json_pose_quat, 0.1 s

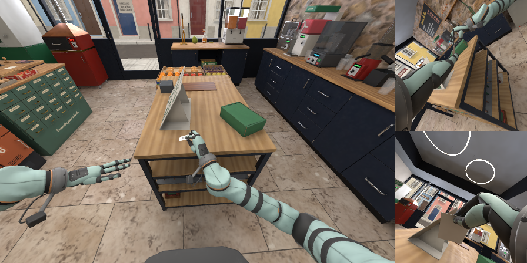R 501 9 1037, 80 46 -39, 44 0 90, 0, tips 13 34 104, 17 42 105, 3 46 104. L 354 276 993, 18 -22 -96, -59 76 -28, 24, tips 47 -87 63, 22 -118 84, 4 -129 86. Base. Camera 122 -3 1418, 74 -5 -67, -6 -100 1
{"right": {"position": [0.501, 0.009, 1.037], "rotation": [0.220, 0.492, 0.672, 0.507], "gripper": 0.000, "thumb": [0.013, 0.034, 0.104], "index": [0.017, 0.042, 0.105], "middle": [0.003, 0.046, 0.104]}, "left": {"position": [0.354, 0.276, 0.993], "rotation": [0.048, -0.319, 0.937, -0.135], "gripper": 0.024, "thumb": [0.047, -0.087, 0.063], "index": [0.022, -0.118, 0.084], "middle": [0.004, -0.129, 0.086]}, "base": [0.000, 0.000, 0.000]}

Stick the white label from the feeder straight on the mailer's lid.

{"right": {"position": [0.501, 0.009, 1.038], "thumb": [0.014, 0.038, 0.103], "index": [0.017, 0.038, 0.104], "middle": [0.003, 0.044, 0.103]}, "left": {"rotation": [0.048, -0.319, 0.937, -0.136], "index": [0.022, -0.120, 0.081], "middle": [0.004, -0.129, 0.085]}, "base": [0.003, -0.065, 0.051]}
